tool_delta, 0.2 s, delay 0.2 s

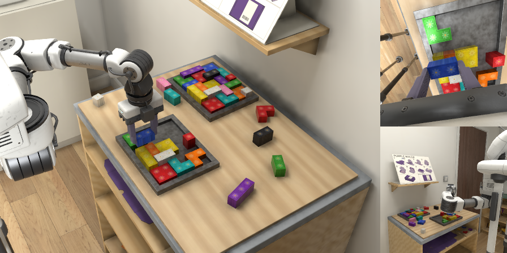R -127 850 950, 1 100 0, 83 -1 56, 54. Base. Camera 953, 0 65 76, 100 0 0

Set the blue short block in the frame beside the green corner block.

R528503520500501502489 B500500500
